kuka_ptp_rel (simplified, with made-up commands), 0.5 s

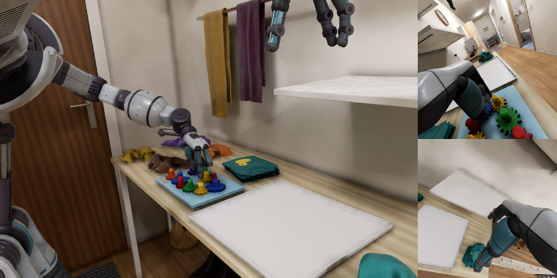R joints 127 77 -93 124 80 -80 48, 564 -353 527, 0 0 -100, 100 0 0, 119, tips 21 -14 152, 30 130 154, 6 130 155. L joints 61 65 -79 107 124 -36 -69, 517 174 90, -2 -34 -94, -22 92 -33, 0, tips 30 -54 100, 26 -59 153, 9 -54 93. Torso joints 551. Camera 165 -845 518, 35 90 -26, 92 -38 -8

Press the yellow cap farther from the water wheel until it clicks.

R: PTP_REL {A1 0.17, A2 -0.02, A3 0.13, A4 0.02, A5 0.06, A6 -0.12, A7 0.02}
L: PTP_REL {A1 -1.89, A2 -0.39, A3 -0.05, A4 -0.72, A5 0.38, A6 0.98, A7 -2.25}
L: SET_index({index_x 0.1, index_y -2.4, index_z 0.1})
